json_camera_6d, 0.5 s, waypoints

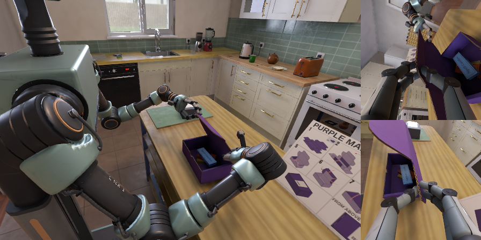R 199 128 655, -3 12 99, 97 -22 6, 0, tips 0 -9 145, 12 4 146, -12 9 146. L 79 -27 803, 68 49 -54, -31 86 40, 0, tips 0 8 145, 12 -11 147, -12 -4 146. Base. Camera 1473, 3 -85 -52
{"right": {"position": [0.199, 0.128, 0.655], "rotation": [-0.230, -0.967, 0.111, 0.973, -0.224, 0.061], "gripper": 0.000, "thumb": [0.000, -0.009, 0.145], "index": [0.012, 0.004, 0.146], "middle": [-0.012, 0.009, 0.146]}, "left": {"position": [0.079, -0.027, 0.803], "rotation": [-0.662, 0.106, -0.742, -0.307, 0.865, 0.398], "gripper": 0.000, "thumb": [0.000, 0.008, 0.145], "index": [0.012, -0.011, 0.147], "middle": [-0.012, -0.004, 0.146]}, "base": [0.000, 0.000, 0.000]}

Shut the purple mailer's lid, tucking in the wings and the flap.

{"right": {"position": [0.199, 0.127, 0.655], "rotation": [-0.226, -0.968, 0.108, 0.973, -0.221, 0.062], "gripper": 0.000, "thumb": [0.000, 0.005, 0.138], "index": [0.012, -0.004, 0.142], "middle": [-0.012, -0.003, 0.142]}, "left": {"position": [0.080, 0.001, 0.820], "rotation": [-0.641, 0.660, -0.393, 0.358, 0.710, 0.606], "gripper": 0.000, "thumb": [0.000, -0.005, 0.138], "index": [0.012, 0.007, 0.139], "middle": [-0.012, 0.005, 0.142]}, "base": [0.000, 0.000, 0.000]}
